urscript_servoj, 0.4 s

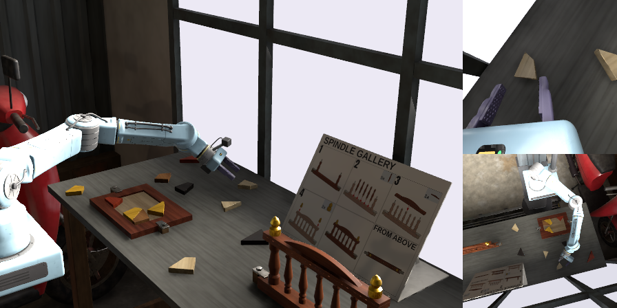R joints -40 90 -79 64 40 43 -147, 802 32 50, 52 -58 -63, -75 -67 1, 59. Torso joints 536. Base. Camera -261 -1470 842, 54 76 -36, 81 -58 -1
servoj([-0.7058, 1.5655, -1.3732, 1.1182, 0.6931, 0.7421, -2.5574])
rq_move(46)
set_torso([0.536])
set_base([0.000, 0.000, 0.0000])

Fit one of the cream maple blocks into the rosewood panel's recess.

servoj([-0.6110, 1.6246, -1.3936, 0.9594, 0.6637, 0.7735, -2.4846])
rq_move(67)
